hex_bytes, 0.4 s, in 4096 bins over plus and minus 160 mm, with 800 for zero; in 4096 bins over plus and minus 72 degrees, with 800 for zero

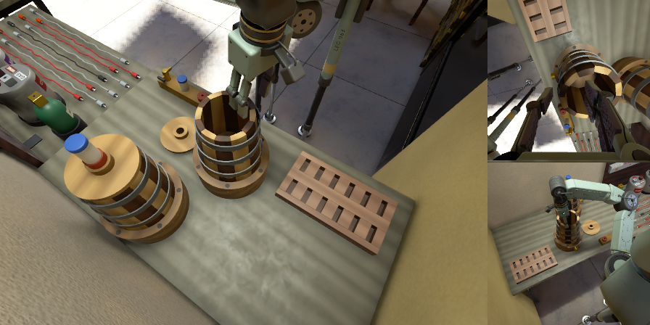R 12 362 329, -7 99 8, -76 -1 -65, 55. Base. Camera 652, -1 89 45, 100 1 0

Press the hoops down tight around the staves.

92B67380A77A78F4598AA800800800
